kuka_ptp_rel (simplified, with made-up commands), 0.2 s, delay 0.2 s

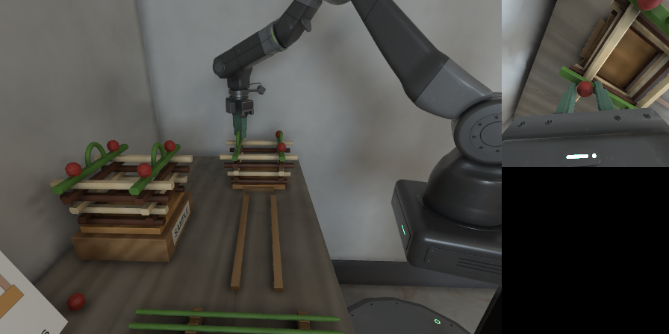R joints 14 56 57 0 67 113, 667 -218 144, 0 0 -100, -80 60 0, 32. Torso joints 428. Base. Camera 331 597 397, 31 -86 -40, -94 -34 -1

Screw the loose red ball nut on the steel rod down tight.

PTP_REL {A1 0.03, A2 0.04, A3 -0.08, A4 0.06, A5 0.10, A6 -24.58}
